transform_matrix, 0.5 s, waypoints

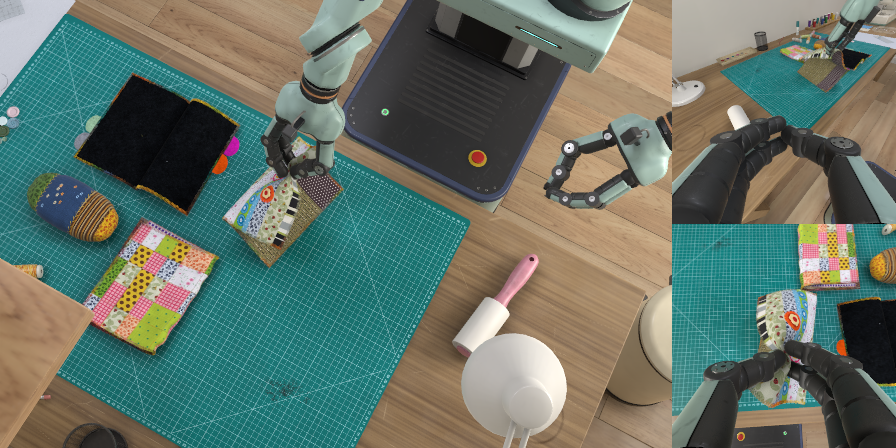R 654 -131 140, 39 -5 -92, -10 -99 1, 0, tips 0 -9 174, 15 10 177, -15 10 177. L 496 276 196, 61 -55 -58, -67 -74 0, 0, tips 0 7 175, 15 -6 177, -15 -6 177. Camera 1104 143 1377, -30 -12 -95, -48 88 4
right matrix: 0.917 -0.102 0.386 0.654 -0.092 -0.995 -0.045 -0.131 0.389 0.006 -0.921 0.140; gripper: 0.000; thumb: 0.000 -0.009 0.174; index: 0.015 0.010 0.177; middle: -0.015 0.010 0.177
left matrix: 0.427 -0.671 0.607 0.496 -0.386 -0.742 -0.548 0.276 0.818 0.000 -0.576 0.196; gripper: 0.000; thumb: 0.000 0.007 0.175; index: 0.015 -0.006 0.177; middle: -0.015 -0.006 0.177

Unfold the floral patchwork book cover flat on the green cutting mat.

right matrix: 0.910 -0.091 0.405 0.653 -0.081 -0.996 -0.043 -0.089 0.408 0.006 -0.913 0.168; thumb: 0.000 -0.001 0.171; index: 0.015 0.002 0.174; middle: -0.015 0.002 0.174
left matrix: 0.427 -0.671 0.606 0.496 -0.387 -0.742 -0.548 0.276 0.817 0.000 -0.576 0.196; thumb: 0.000 0.006 0.175; index: 0.015 -0.005 0.177; middle: -0.015 -0.005 0.177
